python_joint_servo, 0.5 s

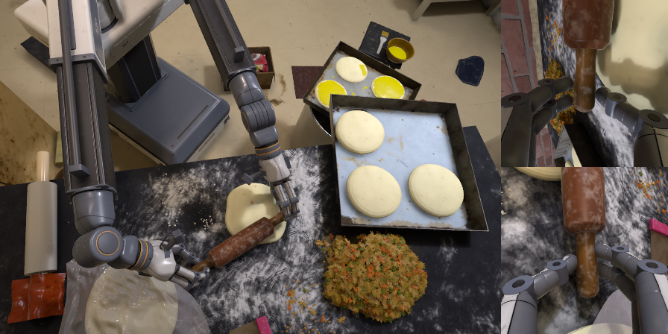R joints 41 87 248 42 -72 -31, 710 -531 22, 63 30 -72, 77 -39 51, 16, tips 0 -15 143, 12 18 146, -12 19 146. L joints -32 87 268 -3 -30 1, 807 -302 51, 72 -43 -55, -45 31 -84, 25, tips 0 21 145, 12 -21 146, -12 -21 146. Torso joints 567. Camera 770 -524 774, -13 34 -93, 82 57 9
right.servo_j([0.710, 1.527, 0.248, 0.739, -1.256, -0.540])
right.gripper.move(0.016)
right.move_thumb(0.000, -0.015, 0.143)
right.move_index(0.012, 0.018, 0.146)
right.move_middle(-0.012, 0.019, 0.146)
left.servo_j([-0.564, 1.511, 0.268, -0.050, -0.517, 0.020])
left.gripper.move(0.025)
left.move_thumb(0.000, 0.021, 0.145)
left.move_index(0.012, -0.021, 0.146)
left.move_middle(-0.012, -0.021, 0.146)
torso.move(0.567)

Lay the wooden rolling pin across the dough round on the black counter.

right.servo_j([0.709, 1.523, 0.249, 0.738, -1.251, -0.543])
right.gripper.move(0.002)
right.move_thumb(0.000, 0.004, 0.134)
right.move_index(0.012, -0.001, 0.139)
right.move_middle(-0.012, -0.001, 0.139)
left.servo_j([-0.563, 1.504, 0.271, -0.050, -0.512, 0.020])
left.gripper.move(0.003)
left.move_thumb(0.000, -0.002, 0.136)
left.move_index(0.012, -0.002, 0.140)
left.move_middle(-0.012, -0.003, 0.140)
